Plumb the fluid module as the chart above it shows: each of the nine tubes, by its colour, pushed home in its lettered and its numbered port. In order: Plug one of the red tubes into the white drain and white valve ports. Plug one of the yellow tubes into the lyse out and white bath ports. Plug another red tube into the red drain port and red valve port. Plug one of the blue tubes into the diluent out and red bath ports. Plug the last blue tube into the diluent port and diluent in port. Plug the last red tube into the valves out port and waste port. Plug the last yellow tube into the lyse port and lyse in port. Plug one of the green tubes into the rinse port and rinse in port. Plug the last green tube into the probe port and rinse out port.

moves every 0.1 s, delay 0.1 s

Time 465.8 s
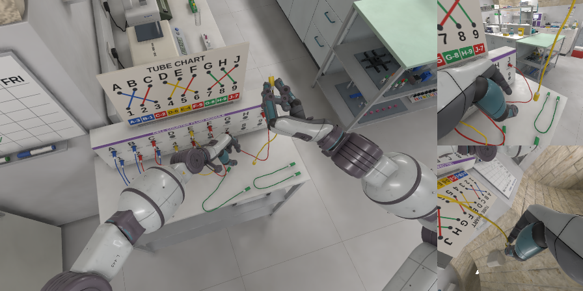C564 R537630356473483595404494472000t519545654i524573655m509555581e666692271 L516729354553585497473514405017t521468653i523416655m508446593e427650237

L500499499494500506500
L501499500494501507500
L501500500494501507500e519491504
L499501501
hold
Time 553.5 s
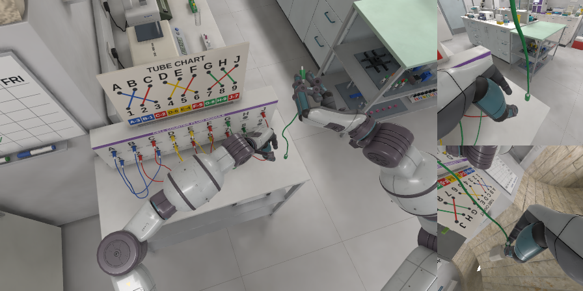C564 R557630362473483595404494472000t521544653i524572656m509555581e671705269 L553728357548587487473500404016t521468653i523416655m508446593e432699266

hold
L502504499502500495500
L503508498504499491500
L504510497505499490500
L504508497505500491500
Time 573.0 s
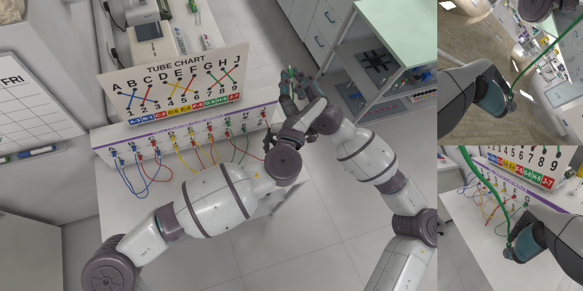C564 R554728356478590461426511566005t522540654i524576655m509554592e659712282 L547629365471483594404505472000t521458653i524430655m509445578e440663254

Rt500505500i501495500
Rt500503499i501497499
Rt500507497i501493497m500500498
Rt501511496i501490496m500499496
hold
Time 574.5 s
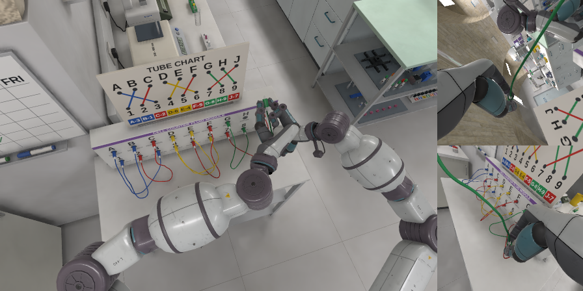C564 R559729357487599491415494552000t521544653i524573655m509555580e666713276 L530653353472499596404505472000t522457653i525430655m509445578e418678250

R511500515524487497500m500501499 L492547506489500497500e490515500
R512497519525486497500 L502544516489500497500e503513508
R513498521526485497500 L510545522488501497500e510515514
R513500522526485497500 L511547523488501497500e511517515
R513503522526486497500 L509548522489501496500e511519515
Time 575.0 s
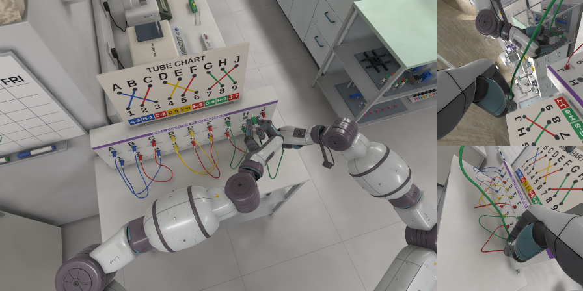C564 R565728365491596527405483527000t521544653i524573655m509556579e670715272 L529675358473517595404505472000t522457653i525430655m509445578e417684252

R512503522526486497500 L509549522489500496500e511518514
R513502523526485497500 L508548522489500497500
R514503523526485497500 L509548523489501497500
R514506523526486498500e509511490 L509549523489501497500
R514509523525486498500 L509551522490501497500
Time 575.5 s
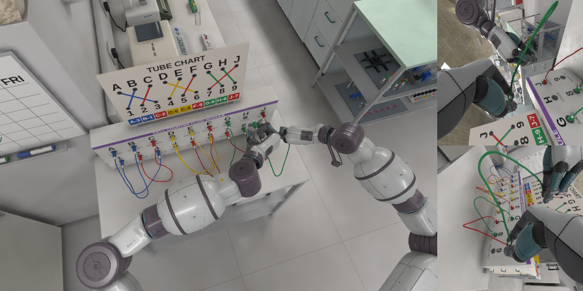C564 R572728380483572567402485491000t521544653i524573655m509556579e676722266 L534703370476538589404505472000t522457653i525430655m509445578e424696261

R511517519522488498500 L508553518492501497500
R509529515517491498500 L505555514493500498500e507526509
R504542510511494498500 L503552510495500498500e503526506
R499551507 L501544506e502525505
R491555504502499500500 L499534506e500522503
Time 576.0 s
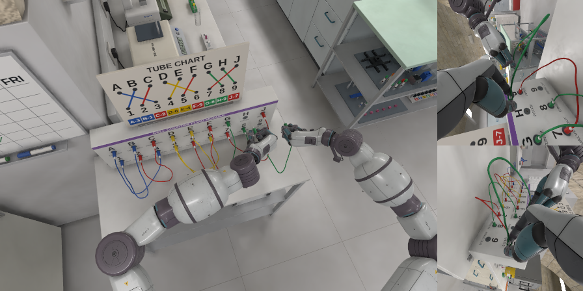C564 R576741388473551582404494472000t521544653i524573655m509556579e678730264 L537730378478550584404505471000t522457653i525430655m509445578e428710266

R481554502 L497522507
R467541500e489512511 L496512510
R455527499e483504519 L496507513
R458514507 L494504519
R471508516 L492503524
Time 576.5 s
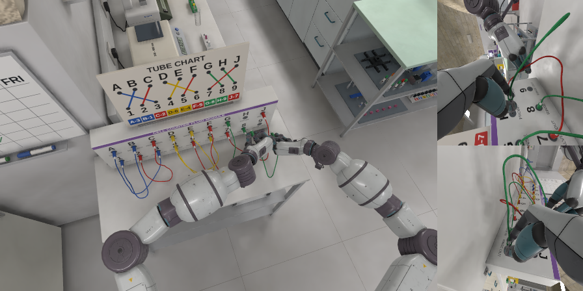C564 R564761390472550582404494472000t521544653i524573655m509556579e673736268 L536739382478550584404505472000t522457653i525430655m509445578e429714267

R486503516 L494500519
hold
hold
hold
hold
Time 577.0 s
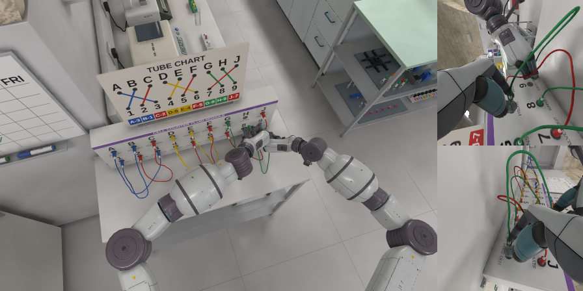C564 R556763394473550582404494472000t521544653i524573655m509556579e667737274 L534739389478550584404505472000t522457653i525430655m509445578e431714268

hold
hold
R500501501 L500500501
hold
hold
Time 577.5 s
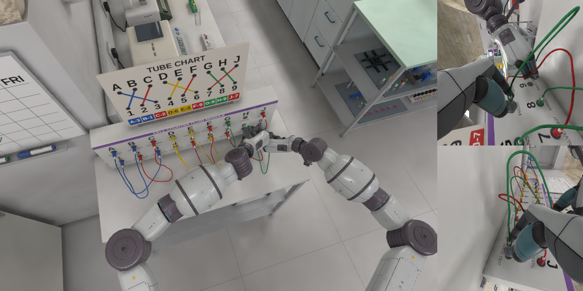C564 R556764395473550582404494472000t521544653i524573655m509556579e667737275 L534739389478550584404505472000t522457653i525430655m509445578e431714268

hold
hold
R500500508502500500500t502517495i503482494 L497502508502500501500t503484495i502517494
R500500516503500500500t502519494i503481493 L495504516503500501500t503482494i502519493
R499502518503500500500 L494505518503500501500
R497501514i503480493 L495503514
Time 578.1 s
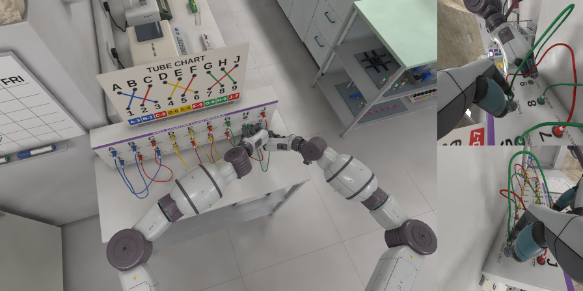C564 R556764399473548583404495471000t521545653i524573655m509556579e665739277 L532740393477548585404505472000t522457653i524430655m509445578e432716268

R498500509 L497500509
R498498506500501500500 L498498505
R497499504 L500499504
R496500503 L501501504e503497501
R498501503 L500502504
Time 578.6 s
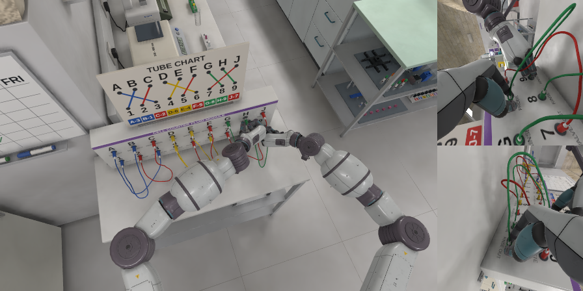C564 R555764402473547584404495472000t521545653i524572655m509556579e662740279 L531740397477547585404505472000t522457653i524430655m509445578e434715269

R500501503 L498500503
hold
R500500503
hold
hold
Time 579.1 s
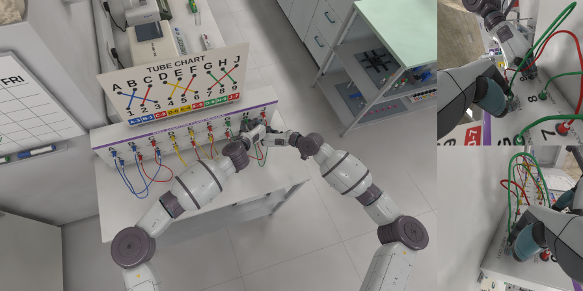C564 R554764403473547584404495472000t521545653i524572655m509556579e662740279 L531740398477547586404505472000t522457653i524430655m509445578e434715269

hold
L498500501
L499500502
L500500503
L499501503
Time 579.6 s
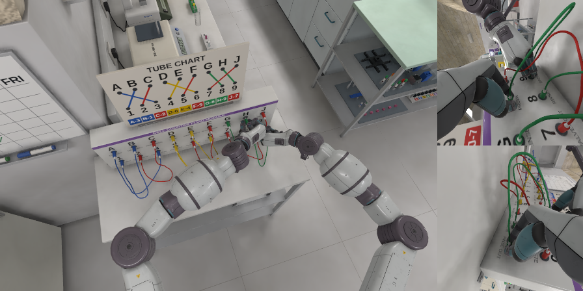C564 R554764403473547584404495472000t521545653i524572655m509556579e662740279 L531740398478547586404505472000t522457653i524430655m509445578e434715269

L498501503
hold
L498501502
hold
hold
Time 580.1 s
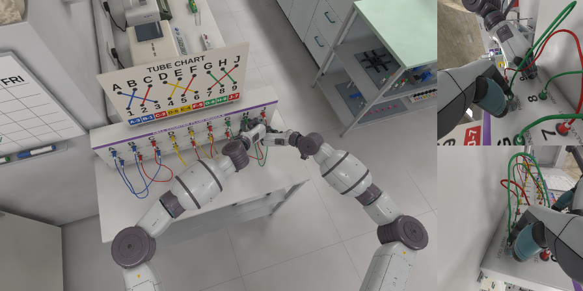C564 R554764403473547584404495472000t521545653i524573655m509556579e662740279 L531740398478547586404505472000t523457653i524430655m509445578e434715269

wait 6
Lt501483494
hold
hold
hold
hold
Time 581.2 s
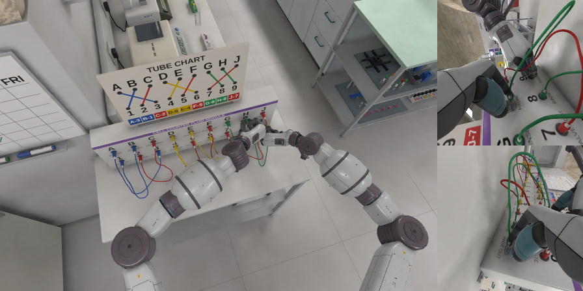C564 R554764403473547584404495472000t521545653i524573655m509556579e662740279 L531741398478547586404505472000t522457653i524430655m509445578e434715269

R500501503t503520493i504479492 L497501504t502482494i504520492
R500501505t503521493 L496501505
R499502506 L496502507
R498502507 L495502507t502481494i502520492
L496503507
hold
